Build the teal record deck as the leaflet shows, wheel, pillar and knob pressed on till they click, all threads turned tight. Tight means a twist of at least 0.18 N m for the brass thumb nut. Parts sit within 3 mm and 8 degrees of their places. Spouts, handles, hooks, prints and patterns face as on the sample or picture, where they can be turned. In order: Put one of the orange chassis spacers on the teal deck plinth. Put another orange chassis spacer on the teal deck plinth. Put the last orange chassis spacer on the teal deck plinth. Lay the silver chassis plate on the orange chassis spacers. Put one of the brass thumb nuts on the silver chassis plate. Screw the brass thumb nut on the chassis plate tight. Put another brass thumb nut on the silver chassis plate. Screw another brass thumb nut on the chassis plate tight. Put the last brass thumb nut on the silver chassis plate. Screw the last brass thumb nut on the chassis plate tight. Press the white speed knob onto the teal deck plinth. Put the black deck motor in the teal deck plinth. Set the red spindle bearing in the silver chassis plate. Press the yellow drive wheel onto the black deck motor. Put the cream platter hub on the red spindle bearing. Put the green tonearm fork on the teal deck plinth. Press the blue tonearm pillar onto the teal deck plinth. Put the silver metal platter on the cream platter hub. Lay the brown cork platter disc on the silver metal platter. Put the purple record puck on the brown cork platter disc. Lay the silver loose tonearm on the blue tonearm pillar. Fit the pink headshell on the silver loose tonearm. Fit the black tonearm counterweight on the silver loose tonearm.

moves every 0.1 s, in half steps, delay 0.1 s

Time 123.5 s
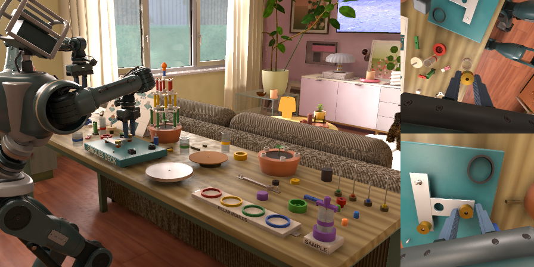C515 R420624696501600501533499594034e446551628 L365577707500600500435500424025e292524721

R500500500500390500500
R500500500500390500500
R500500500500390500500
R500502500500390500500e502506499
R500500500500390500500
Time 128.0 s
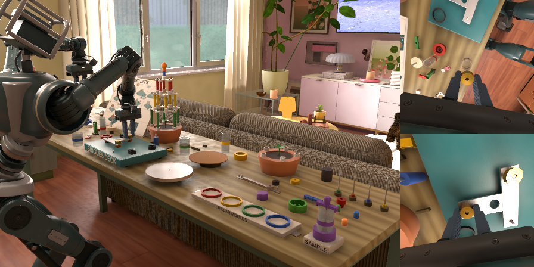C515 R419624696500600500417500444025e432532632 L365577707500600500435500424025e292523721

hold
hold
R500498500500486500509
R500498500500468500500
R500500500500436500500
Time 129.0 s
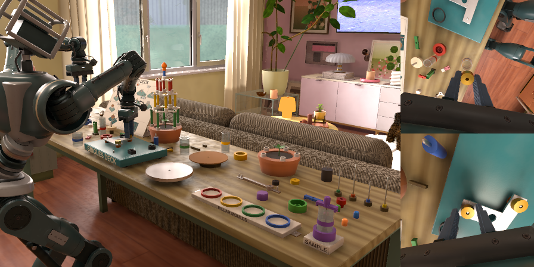C515 R420624696500600499496499400034e439538630 L365577707500600500435500424025e292523721

R500502500500394500500
R500500500500394500500
R500500500500392500500
R500500500500392500500e509512495
R500500500500392500500
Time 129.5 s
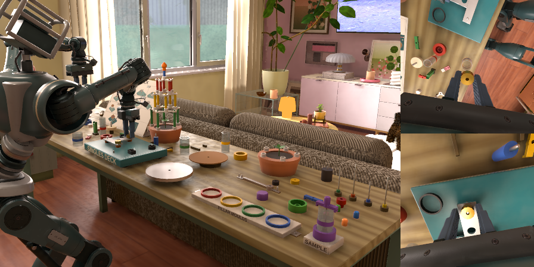C515 R420624696501600499584499445034e442544629 L365577707500600500435500424025e292523721

R500500500500392500500
R500502500501392502500
R500500500501392502500
R500500500500392500500
R500500500500394500500e504510499
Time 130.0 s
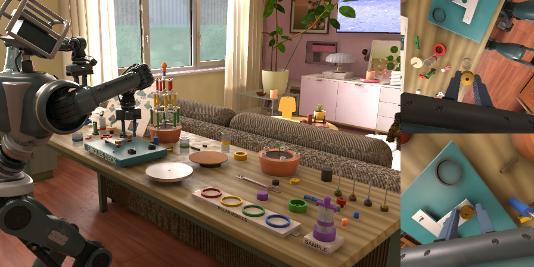C515 R420624696500600500590500544034e445549628 L365577707500600500435500424025e292523721

R500502500500394500500
R500500500500392500500
R500500500500392500500
R500500500500392500500
R500500500500392500500
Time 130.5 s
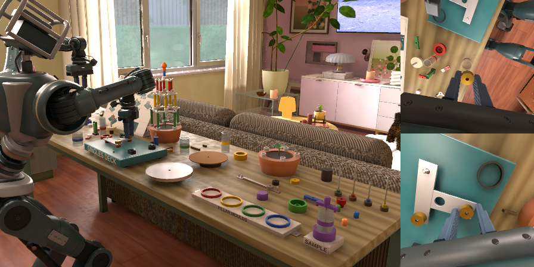C515 R420624696500600500509500600034e447553628 L365576707500600500435500424025e292524721

R500500500500392500500e502506499
R500500500500392500500
R500500500500392500500
R500500500500394500500
R500500500500394500500
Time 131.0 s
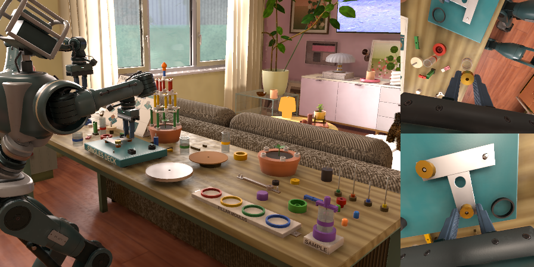C515 R420624696500600500419500559034e448556627 L365577707500600500435500424025e292524721

R500500500500392500500
R500500500500398500500
R500500500500438500500
R500500500500480500500
hold
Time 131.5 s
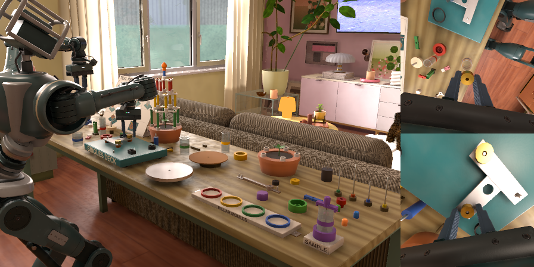C515 R420624696500600500401500484034e448558627 L365577707500600500435500424025e292524721

hold
R500500500499514498488e497492503
R498500501499532498500
R498500501500562500500
R500500500500592500500
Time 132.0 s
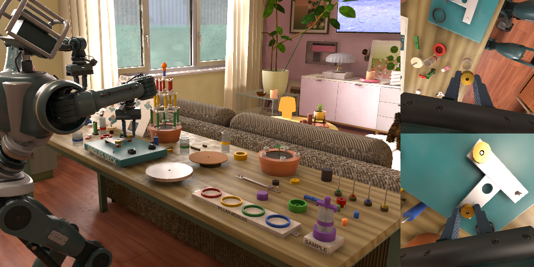C515 R420624696501600500400501502025e448557628 L365576707500600500435500424025e292523721

R500500500500606500500
R500500500500608500500e496486501
R498500501500608500500
R498500501500608500500
R498500501500608500500
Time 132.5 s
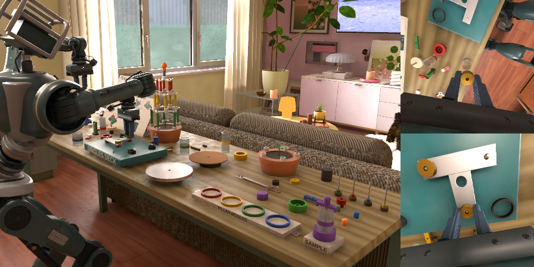C515 R420624696500600499448501585025e447554628 L365577707500600500435500424025e292524721

R498500501500608500500
R498500501500608500500e494484502
R496500501502608499500
R497500503502608499500
R497500503500608500500
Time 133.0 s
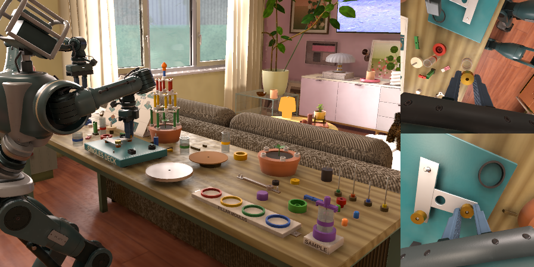C515 R420624696501600500547500589025e446550628 L365576707500600500435500424025e292524721

R497500503500608500500
R499500502502606499500e492480502
R499500504502606499500
R499500504502608499500
R499500504502608499500
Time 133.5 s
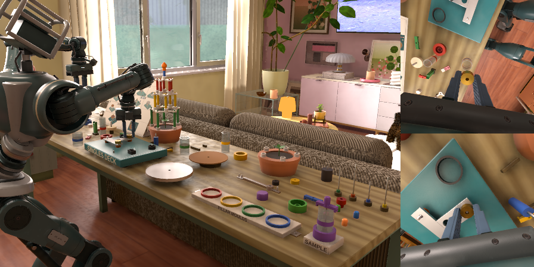C515 R420624696501600499600500506025e444546629 L365576706500600500435501424025e292523721

R499500504502608499500
R499500504502608499500e486478504
R501500504502608499500
R501500504502608499500
R501500504500608500500
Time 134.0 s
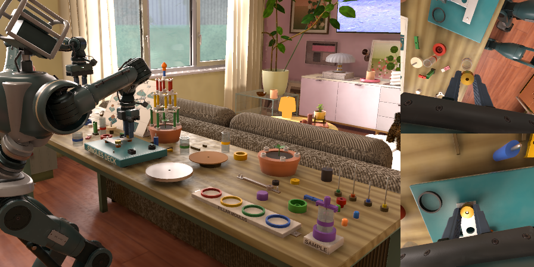C515 R419624696500600500556500417025e441541630 L365577707500600500435500424025e292524721

R501500504500608500500
R501500502501608498500
R502500501501608498500e475472507
R502500501500608500500
R502500501500608500500
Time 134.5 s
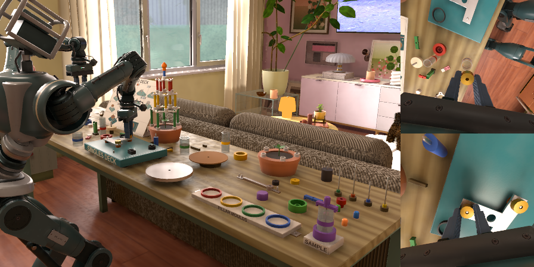C515 R419624696500600500458500409025e435535631 L365577707500600500435500424025e292524721

R502500501500600500500
R502500499500562500500
hold
R500500500499502498500
R500500500499500498500
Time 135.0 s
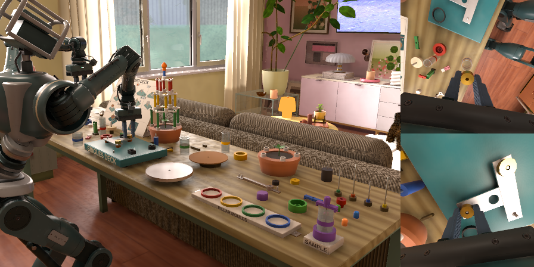C515 R419624696500600500415500448025e432532632 L365576707500600500435500424025e292524721

hold
R500500500500498500509
R500500500500486500500
R500500500500468500500
R500502500500436500500
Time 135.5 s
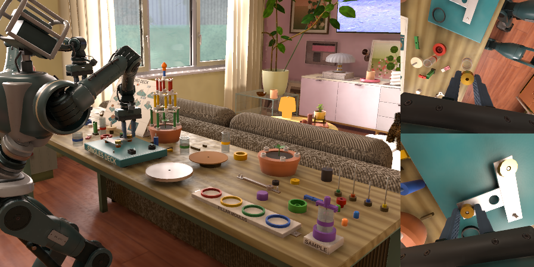C515 R419624696501600500419500441034e433533632 L365576707500600500435500424025e292524721

R500502500500404500500
R500500500500390500500
R500500500500388500500
R500500500500388500500
R500500500500386500500
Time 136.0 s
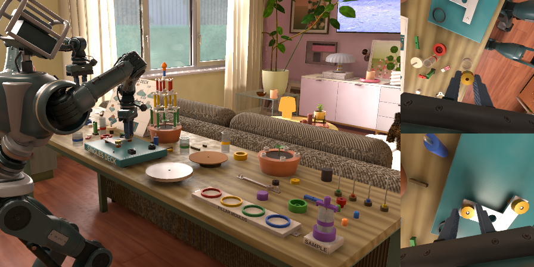C515 R420624696501600500499500400034e439539630 L365577707500600500435500424025e292524721

R500500500500386500500
R500500500500388500500e514518496
R500500500500388500500
R500500500500388500500
R500500500500388500500
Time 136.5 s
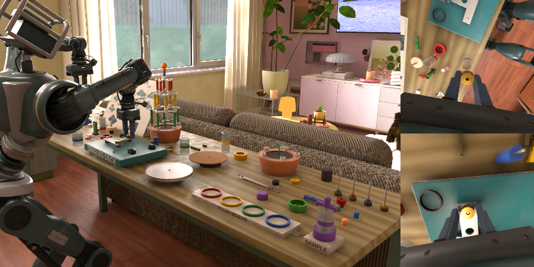C515 R420624696501600500588500452034e443545629 L365576707500600500435500424025e292523721

R500500500500396500500
R500500500500436500500
R500502500500478500500
R500500500
hold
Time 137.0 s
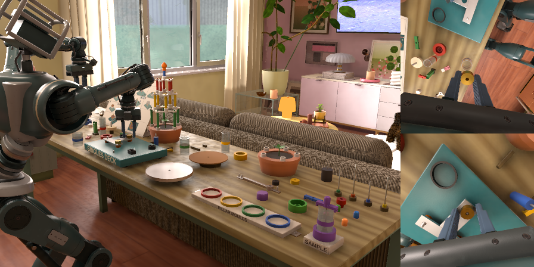C515 R420625696501600500599499512034e445548629 L365577707500600500435500424025e292523721

R500500500500502500484
R500500500500514500500
R499500498500530500500e494488502
R499500498500560500500
R499500498500590500500
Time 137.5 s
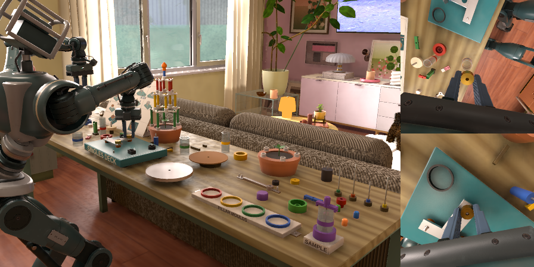C515 R420625696501600500599499486025e444546629 L365577707500600500435500424025e292524721

R499500498500602500492
R499500498500604500500
R498500499500604500500
R498500499500604500500e485476504
R498500499500604500500
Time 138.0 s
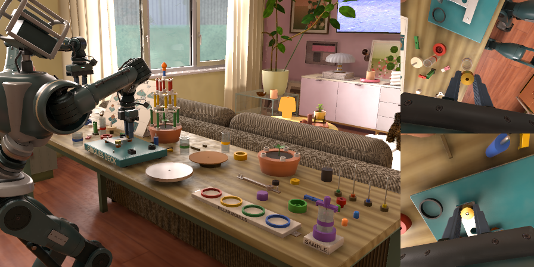C515 R420625696501600500543500410025e441541630 L365576707500600500435500424025e292523721

R498500499500600500500
R498500501500582500500
R498500501500560500500
R498500501500544500500
R498500501500536500500
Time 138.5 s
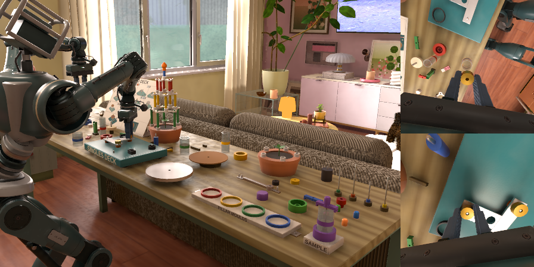C515 R420625696501600500475500403025e438537631 L365577707500600500435500424025e292523721

R498500501500526500500
R498500501500518500500
R500500500501512502500
hold
R500500500500502500500
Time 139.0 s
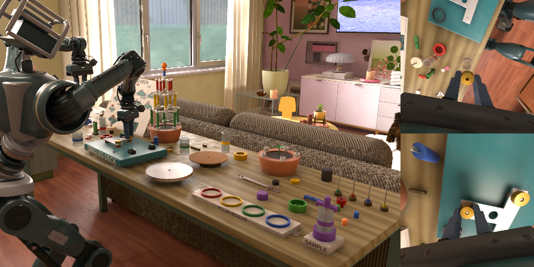C515 R420625696500600500461500408025e437536631 L365577707500600500435500424025e292523721

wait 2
R500500500500508500500
R500500500500516500500
R500500500500516500500
R500500500500510500500
R500500500500506500500
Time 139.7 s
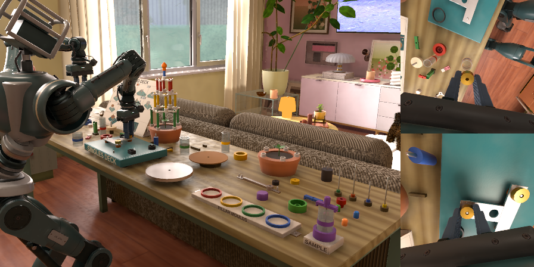C515 R420625696500600500453500412025e436536631 L365577707500600500435500424025e292523721

hold
hold
R500500500500508500500
R500500500500516500500
R500500500500514500500
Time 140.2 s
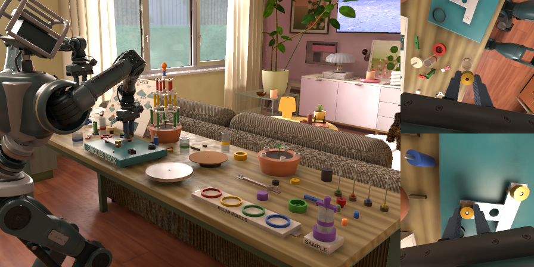C515 R419625696500600500449500414025e436535631 L365577707500600500435500424025e292523721

R500500500500510500500
hold
hold
R500500500500508500500
R500500500500516500500
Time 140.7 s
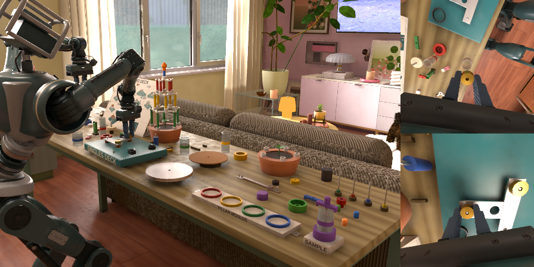C515 R419625696500600500443500418024e436535631 L365577707500600500435500424025e292523721

R500500500500516500500
R500500500500510500500
R500500500500506500500
hold
hold
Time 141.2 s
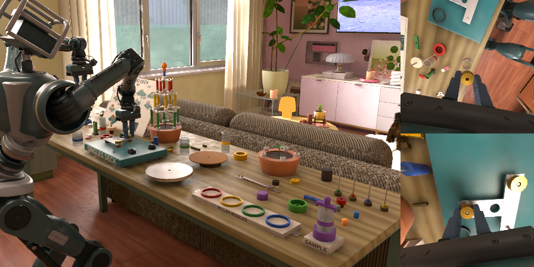C515 R419625696500600500436500423024e435535631 L365577707500600500435500424025e292523721

R500500500500502500510
R500500500500502500509
hold
hold
R503486497500496500500 L509510495500490500500
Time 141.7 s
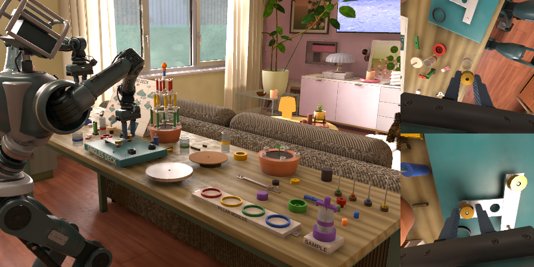C515 R419625696500600500436500423033e435535631 L365577707500600500435500424025e292523721

R507462494500484500500 L525530487500472500500
R520450482500464500500 L540550479500450500500
R538452463500438500500 L551562474500428500500
R548458454500420500500 L557568472500414500500e575490500
R551468451500414500500 L557566472500410500500e578490497
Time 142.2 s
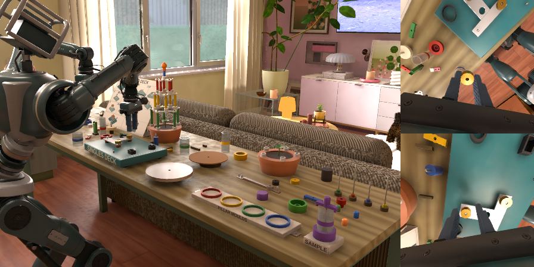C515 R427613689500600500475501403033e443530620 L377590701500600501484501401025e307520721

R548474454500412500500 L553564473499408498500e579484487
R546476456500412500500 L553562473501408498500e578498491
R544478457499412498500 L553566473499408498500e581510493
R542480457499412498500 L553570473499410498500e587510485
R542478457498412501500 L544568478500424500500e575522492
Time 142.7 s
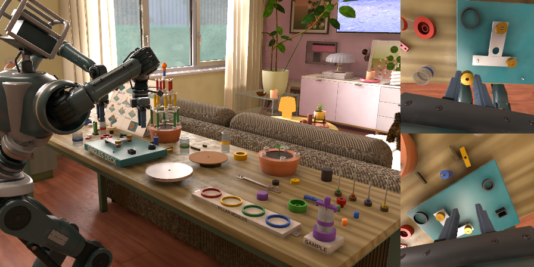C515 R440606676501600501555500417033e453532605 L391609693500600501565500424025e330520718

R544478457498414501500 L529562484500446500500e556528499
R545478459500414500500 L514544492499468498500
R546478456500412500500e519508447 L505518496
R547476452500412500500e516508446 L500502500500498500500
R552474448499414498500e515512442
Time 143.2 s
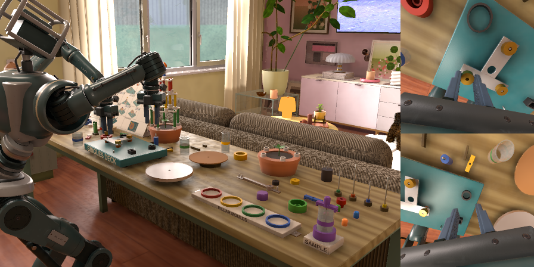C515 R452600664500600500599500485033e460535589 L396619691500600500583500444025e338524717

R551476451500422500500e513512447
R543478459500438500500
R530484471500462500500
R513494486498484501500
hold
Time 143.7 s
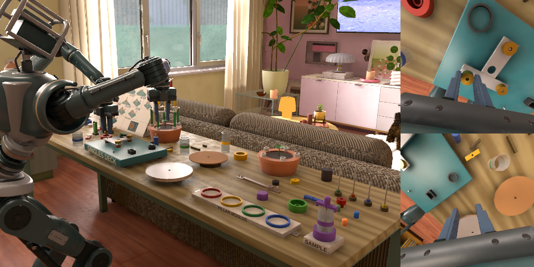C515 R462595654500600500595500532033e462537579 L396619691500600500583500444025e338524717

L500500500
hold
L500502500
L499506498
L499510498
L498510501e502512508
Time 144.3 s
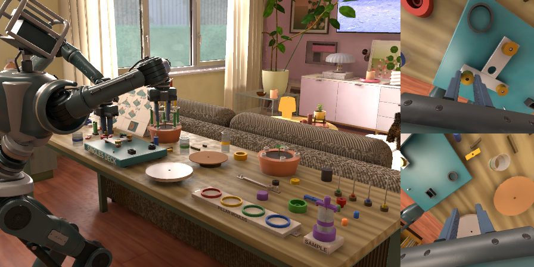C515 R462595654500600500595500532033e462537579 L396620691500600500583500444025e339524717

L498510501e499518513
L500510500e499518513
L500510500e502514508
L500510500e503510503
L500510500
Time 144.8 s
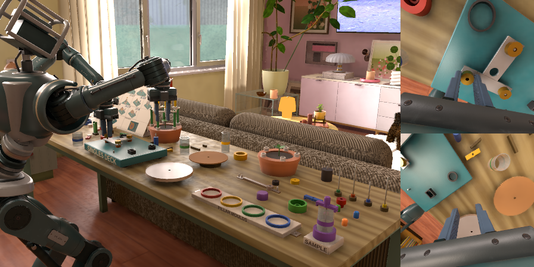C515 R462595654500600500595500532033e462537579 L395623691500600500583500444025e339528720

L500508500
L500506500
L500500500
hold
hold
hold
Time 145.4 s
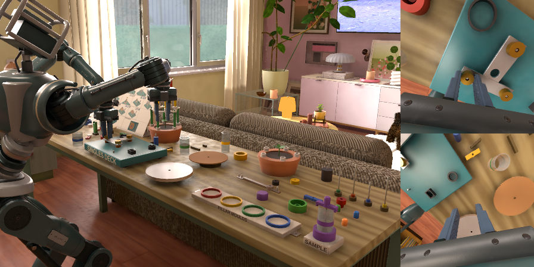C515 R462595654500600500595500532033e462537579 L395623691500600500583500444025e339528720

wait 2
L500500500500512500500
L500500500500532500500
L500500500500566500500
L500500500500598500500
L500500500500612500500e495522514
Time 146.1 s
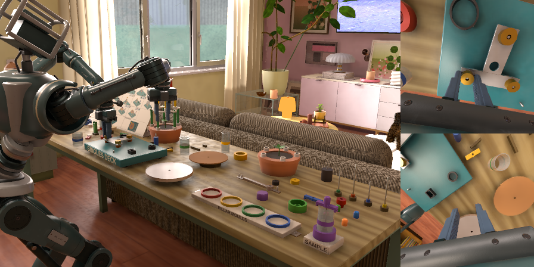C515 R462595654500600500595500532033e462537579 L395623691500600500548500412025e338532722

L500500500500614500500
L500500500500614500500
L500500500500614500500e497520511
L499500498500614500500
L499500498500614500500
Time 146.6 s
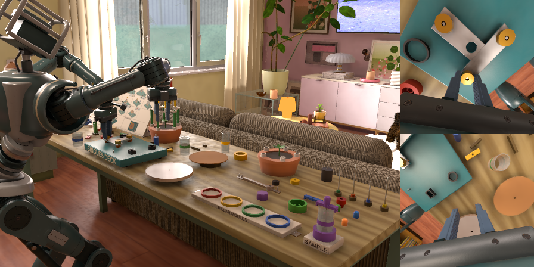C515 R462595654500600500595500532033e462537579 L395624691500600501444501417025e337538726

L499500498500614500500e498516507
L499500498500614500500
L499500498500616500500
L499500498498616501500e497514505
L499500498498614501500
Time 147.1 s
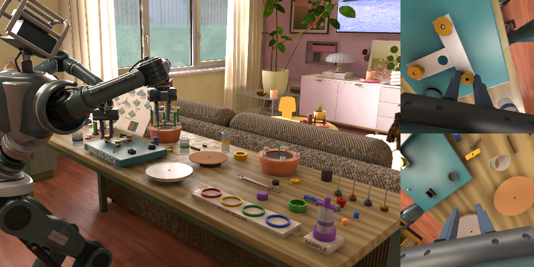C515 R462595654500600500595500532033e462537579 L395624691500600501401500512025e336542728

L499500498500614500500
L499500498500614500500e499512504
L499500498500614500500
L499500498500614500500
L498500499500616500500e497512505
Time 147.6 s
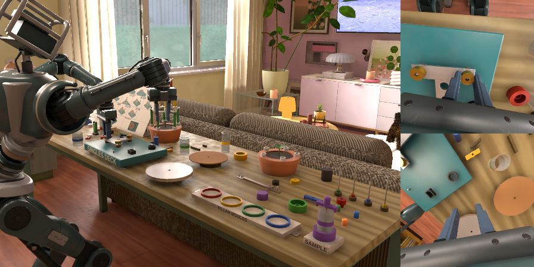C515 R462595654500600500595500532033e462537579 L395624691500600501464499593025e335547730

L498500499500616500500
L498500499501606502500e501508502
L498500499501566502500
hold
L498500499500504500500
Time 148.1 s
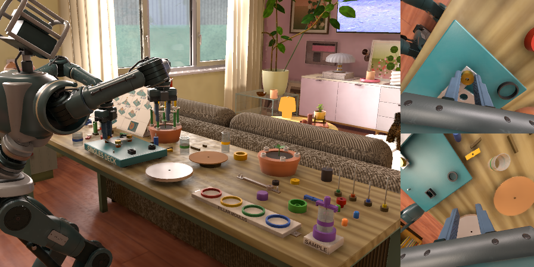C515 R462595654500600500595500532033e462537579 L395624691500600501536499593025e335548730

hold
hold
L498502501501486502510
L498502501500466500500
L500502500500436500500e501492498
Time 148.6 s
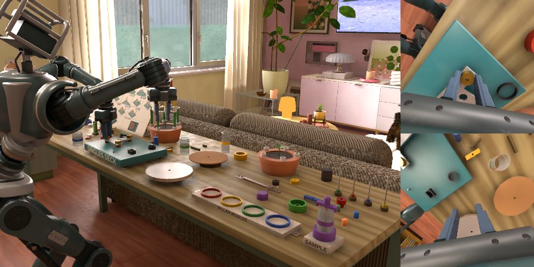C515 R462595654500600500595500532033e462537579 L395624691500600501526499597035e335548730

L500500500500408500500
L502498499500394500500
L500500500500392500500e503486495
L500500500500392500500
L500500500500392500500
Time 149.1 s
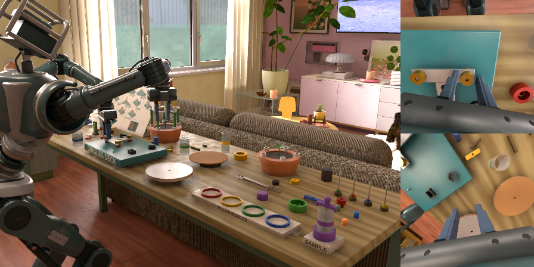C515 R462595654500600500595500532033e462537579 L395624691500600501435499576035e336545729

L500500500500392500500e501486496
L500500500500392500500
L500500500500392500500
L501500502499392498500e500484494
L500500500499392498500
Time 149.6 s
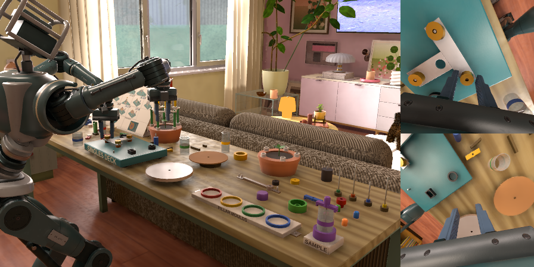C515 R462595654500600500595500532033e462537579 L395624691500600501401500483035e336542728

L499500498500392500500
L500500500500392500500e506482490
L501498502500392500500
L500498500500392500500
L500500500500392500500
